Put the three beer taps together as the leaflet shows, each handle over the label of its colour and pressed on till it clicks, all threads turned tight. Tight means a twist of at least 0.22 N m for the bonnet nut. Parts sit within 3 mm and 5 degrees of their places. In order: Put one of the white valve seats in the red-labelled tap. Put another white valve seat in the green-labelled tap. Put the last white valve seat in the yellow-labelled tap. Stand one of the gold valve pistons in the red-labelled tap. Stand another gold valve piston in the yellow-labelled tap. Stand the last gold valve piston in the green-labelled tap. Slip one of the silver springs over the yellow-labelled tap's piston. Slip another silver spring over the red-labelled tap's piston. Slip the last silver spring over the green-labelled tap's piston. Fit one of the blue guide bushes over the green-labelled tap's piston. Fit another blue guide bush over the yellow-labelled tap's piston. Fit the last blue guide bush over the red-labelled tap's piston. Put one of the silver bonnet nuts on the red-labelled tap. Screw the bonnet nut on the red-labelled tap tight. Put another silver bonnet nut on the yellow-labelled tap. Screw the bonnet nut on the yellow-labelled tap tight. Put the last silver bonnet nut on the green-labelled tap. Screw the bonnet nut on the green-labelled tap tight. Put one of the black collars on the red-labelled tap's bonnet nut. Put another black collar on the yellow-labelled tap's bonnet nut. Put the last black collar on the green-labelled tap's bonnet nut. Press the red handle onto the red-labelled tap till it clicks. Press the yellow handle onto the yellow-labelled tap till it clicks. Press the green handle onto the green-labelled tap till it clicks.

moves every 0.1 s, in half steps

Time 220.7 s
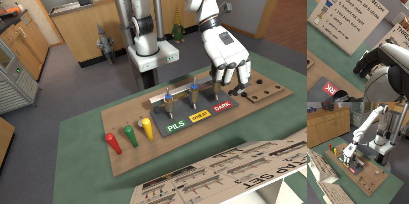C544 R554591360501600499548499412063t515528676i533612678m509612678r486558593l470555584e488490471

R505500544t501489501
R521500539t506490501
R534500525t509495501
R541500511t511501501
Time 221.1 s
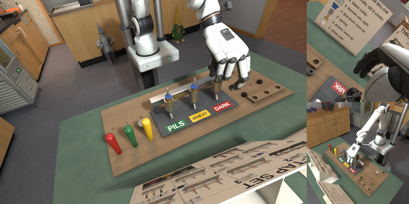C544 R558591366501600499548499412081t517510676i534612678m509612678r486558593l470555584e487488475

R541498493t510507500
R534498476t507511500
R518498461t502514500
R499498455t498514500
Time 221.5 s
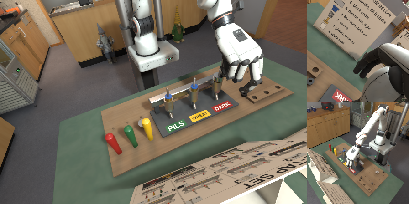C544 R565591362501600500547500412076t529515677i534612678m509612678r486558593l470555584e492491470

R475496460t494511499
R457498472t491506499
R450498496t490500500
R451500519t491495500
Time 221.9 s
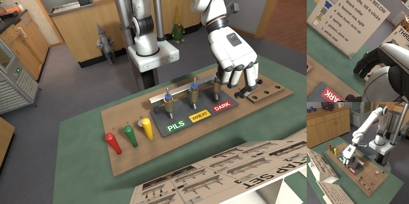C544 R557591356501600500548499412059t521532675i534612678m509612678r486558593l470555584e490491467

R467500536t494491501
R485502546t498489501
R506502546t502489501
R521500539t505491501
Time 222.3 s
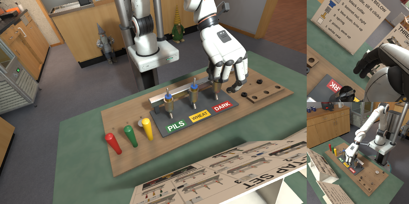C544 R554591364501600499548499412072t512519676i533612678m509612678r486558593l470555584e487488474

R534500525t509495501
R539500512t512501501
R541498493t512507501
R536498476t508511500
